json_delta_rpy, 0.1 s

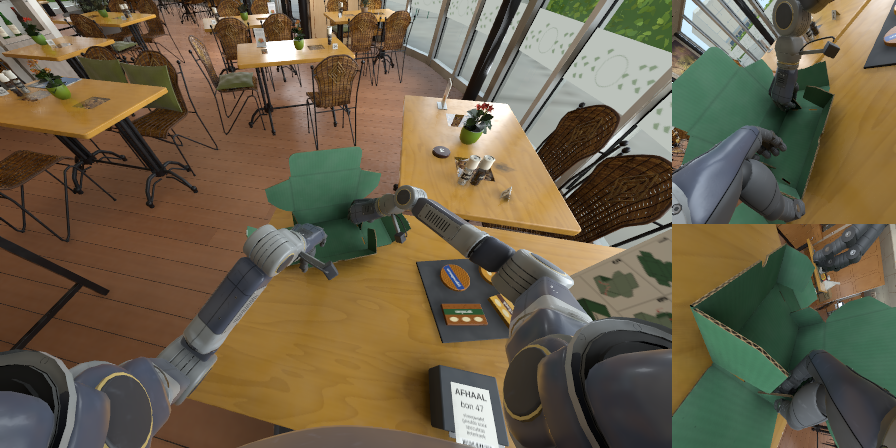R 607 -109 38, 48 2 -87, -4 100 0, 0, tips 13 36 123, 21 47 124, 6 49 123, -12 52 121, -27 53 109. L 420 44 129, 8 6 -100, -88 47 -4, 72, tips 15 -3 125, 21 -90 126, 4 -91 125, -12 -94 121, -28 -92 108. Base. Head -3 52. Camera 104 -3 657, 62 -3 -78, -5 -100 0

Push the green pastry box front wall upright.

{"left": {"position": {"x": -12.6, "y": -14.4, "z": -7.9}, "rotation": {"roll": -1.5, "pitch": 0.2, "yaw": 5.9}, "grip": 0.75}}
